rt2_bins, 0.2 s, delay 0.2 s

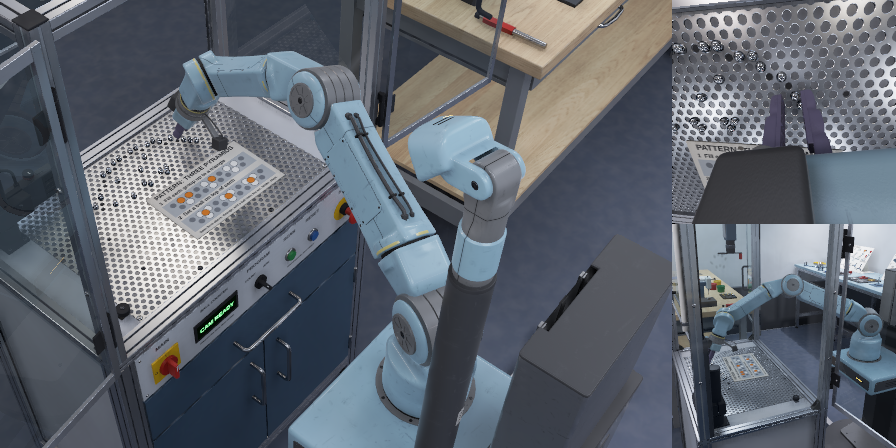R 787 -149 836, 43 7 -90, 16 -99 0, 17. Base. Camera -320 782 2100, 41 -54 -73, -78 -63 3

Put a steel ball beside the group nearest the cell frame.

0 128 128 128 128 128 128 196 128 128 128
